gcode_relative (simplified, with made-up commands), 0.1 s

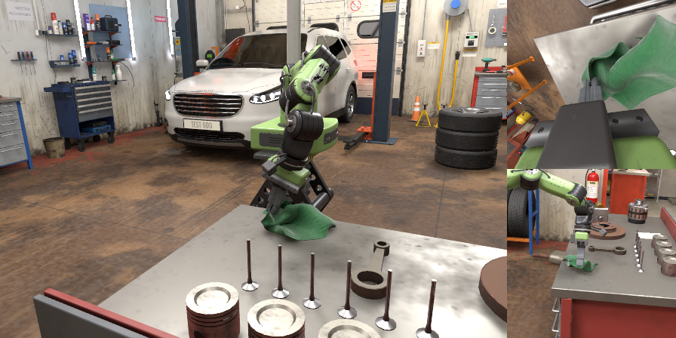R 144 -488 47, -35 0 -94, 94 0 -35, 3. Camera 518 -1287 410, -45 85 -29, 89 46 -3

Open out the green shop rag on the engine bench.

G91 G1 X-5.8 Y-0.1 Z-0.1 A-0.1 B0.6 C0.0 S19.6
